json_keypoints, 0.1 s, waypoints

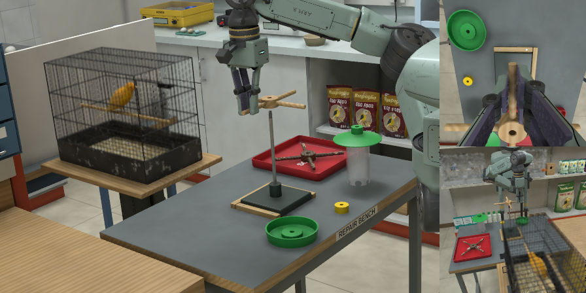R 724 -42 257, 0 0 -100, 100 7 0, 8. Base. Camera -331 1054 701, 69 -65 -33, -71 -70 -9
{"arm": {"points": [723.8, -42.3, 377.0, 709.7, -42.8, 257.0, 738.0, -40.9, 257.0]}, "base": [0.0, 0.0, 0.000]}

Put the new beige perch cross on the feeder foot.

{"arm": {"points": [724.1, -41.9, 371.0, 713.9, -42.6, 251.0, 733.8, -41.2, 251.0]}, "base": [-0.5, 0.3, 0.000]}
